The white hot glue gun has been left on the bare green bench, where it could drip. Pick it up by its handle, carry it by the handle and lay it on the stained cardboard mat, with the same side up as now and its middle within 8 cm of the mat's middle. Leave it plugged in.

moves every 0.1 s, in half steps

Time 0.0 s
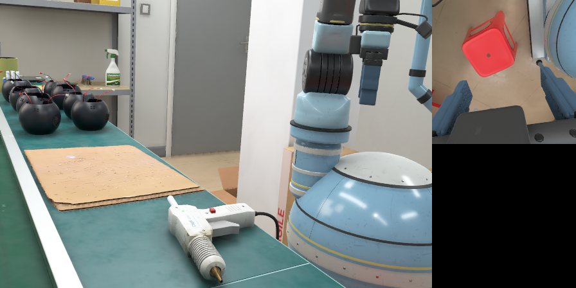C514 R577531475500600500527500596094e583406564

R500498500
R490502492500498500500
R475506482500494500500
R456510469500486500500
R444514459500476500476
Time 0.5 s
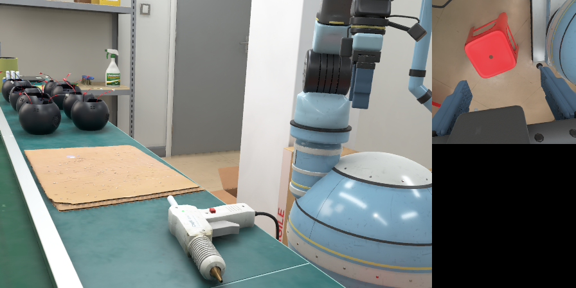C514 R570533470500600500520500598090e581407560

R432520451500472500500
R424522445500468500500
R418522442500468500500
R417524440499468501500
R417526440499468501500
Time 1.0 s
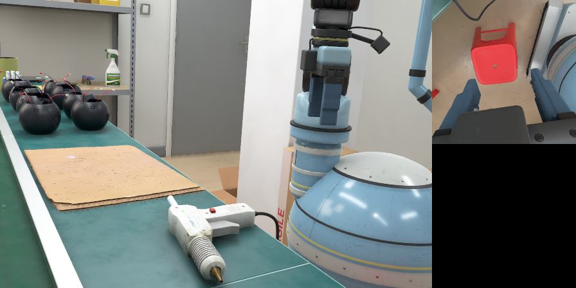C514 R549540455500600500490500600070e571414543

R418528442500466500500
R421530442500466500500
R421532442499468501500
R422538443499470501500
R425542446500470500500
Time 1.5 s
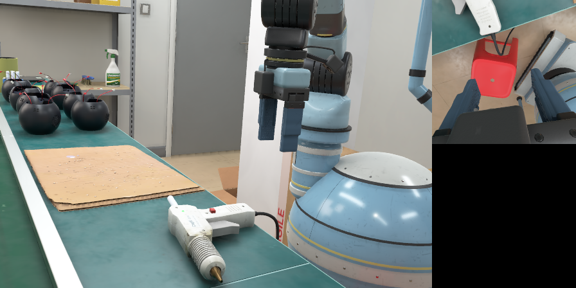C514 R527549439500600501461500592070e557426528

R433542453500474500500
R447538462499482501500
R460532471499490501500
R471526480
R484516488
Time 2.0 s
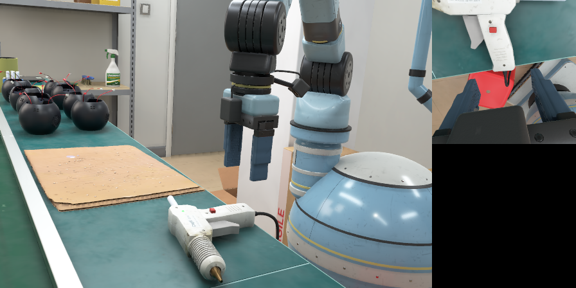C514 R516559431500600501450499587070e546437518

hold
hold
hold
hold
hold
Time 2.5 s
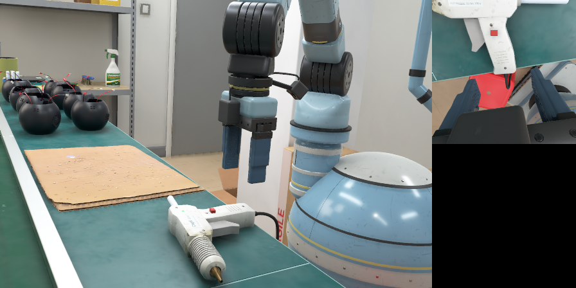C514 R515559431500600500450500587070e546438517

R501496501
hold
hold
hold
R500508497
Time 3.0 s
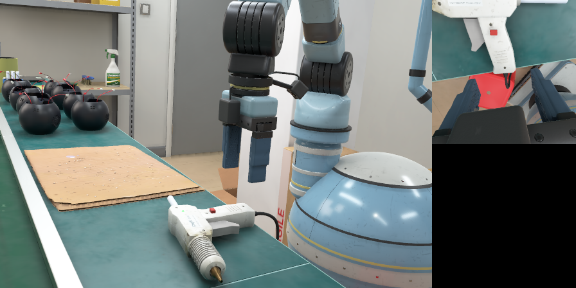C514 R515559431500600500450500587070e546437517

R497522494
R495536494
R495544494
R496548496
R499548496e494524478
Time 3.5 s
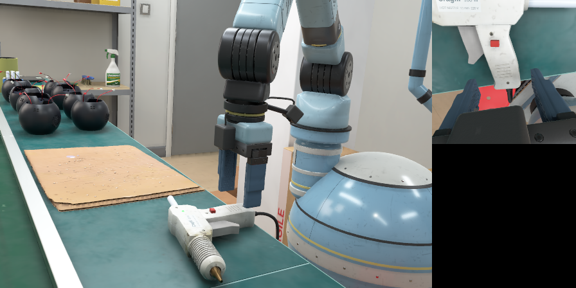C514 R514570430500600501450499587070e544443513

R500542497499498499500e497520481
R501532499e496516487
R499522501
R500514500
R501506501
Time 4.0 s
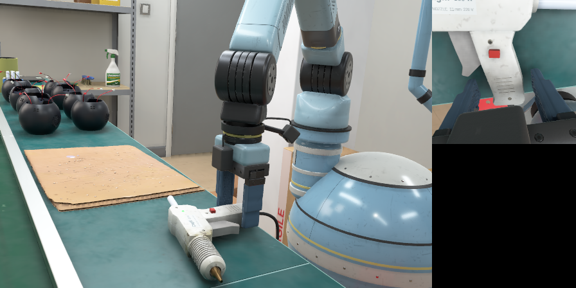C514 R514578429501600500450500586070e543447509

hold
R500498500
hold
hold
hold
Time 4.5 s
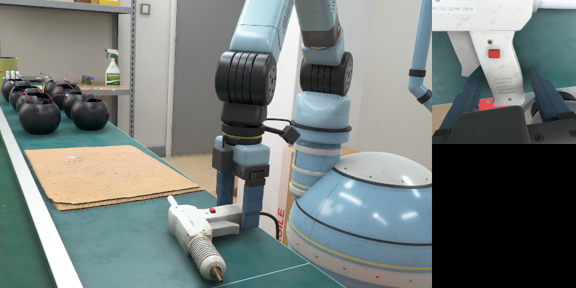C514 R514578429501600500450500586070e543447509

R500498500500500500460
R500498500500500500460
R500498500500500500460
R501498501500500500460
R501498501500500500460
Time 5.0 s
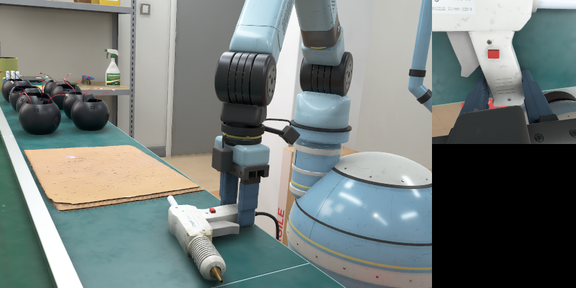C514 R514578430501600500450500586043e542447509

R501496499499500501460
R501498499499500501490
R501496499500500500490
R500490500500500500490
R500480500
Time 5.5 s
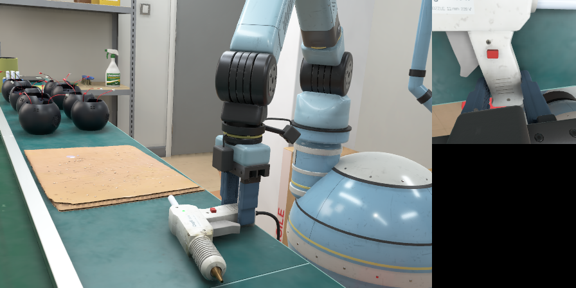C514 R514577429501600500450500586043e543447509

R499464501
R496450504
R491446511
R489452515
R489466512
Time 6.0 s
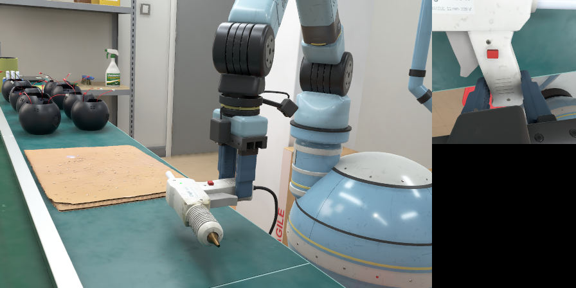C514 R512566432500600500450500586043e544441514

hold
hold
hold
R500494500
hold
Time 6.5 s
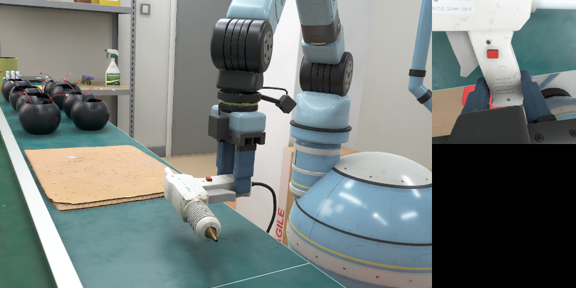C514 R512565432500600500450500586043e544440515

hold
hold
hold
R488488514
R476482530
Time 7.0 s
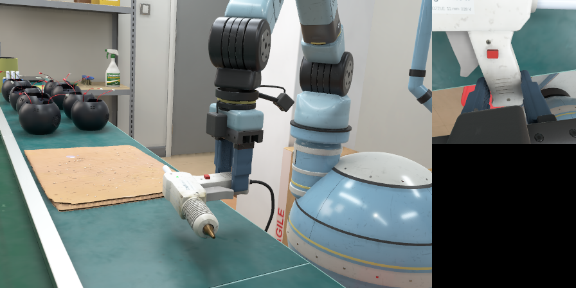C514 R510564434500600500450500586043e543440516

R462480545
R456484556499500501500
R442484571
R435488580
R430494584
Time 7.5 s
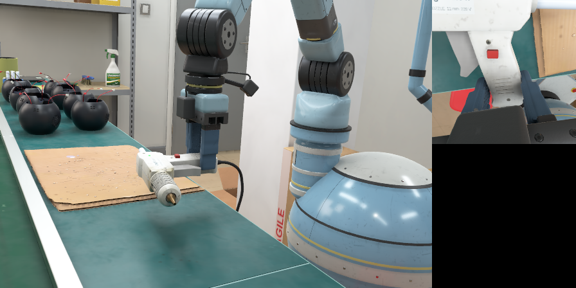C514 R495562452500600499450501586043e538434527

R430496584
R432496586
R432494586
R432494583500502503500
R430496584
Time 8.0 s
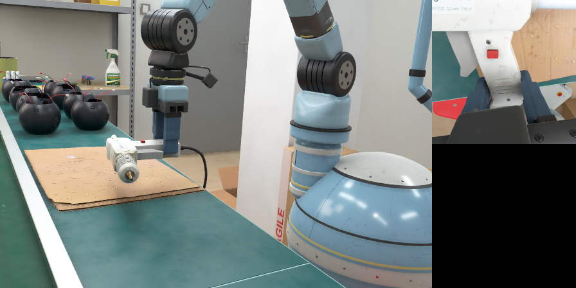C514 R476562475500600500450500587043e530430539

R432496586
R432496586
R432494583
R430494584
R432496586
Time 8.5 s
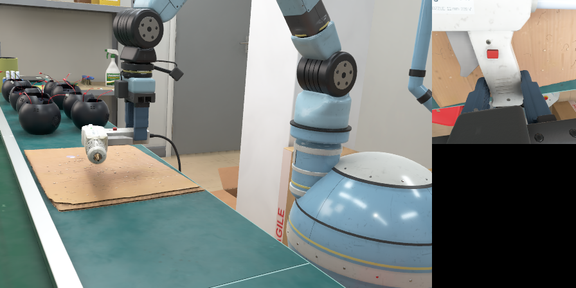C514 R457562498500600500450500587043e521429551

R433498584
R438508575
R449518562
R464534543
R477544529
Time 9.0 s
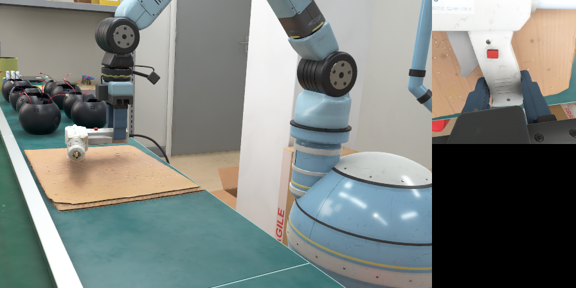C514 R444568515500600500450500587043e512432559

R491544514
R497534505
R500524500
R500514500
hold
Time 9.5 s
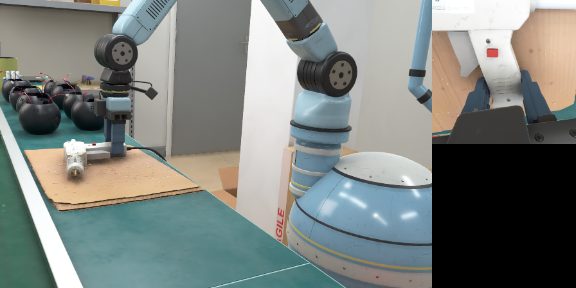C514 R443576516499600499450500587043e508436558

hold
hold
hold
R500496500499500501500
hold
